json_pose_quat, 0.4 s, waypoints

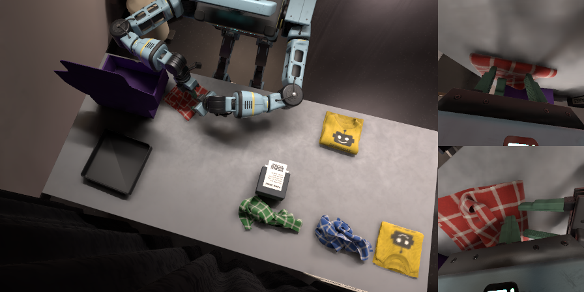R 458 -122 841, 14 32 -94, 37 86 34, 0. L 488 -93 835, -26 -57 -78, 92 -40 -1, 60. Base. Camera 1040 232 2142, -28 -12 -95, -29 96 -4
{"right": {"position": [0.458, -0.122, 0.841], "rotation": [0.036, 0.198, 0.964, 0.171], "gripper": 0.000}, "left": {"position": [0.488, -0.093, 0.835], "rotation": [0.175, 0.788, 0.520, -0.279], "gripper": 0.060}, "base": [0.000, 0.000, 0.000]}

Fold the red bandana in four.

{"left": {"position": [0.488, -0.093, 0.825]}}
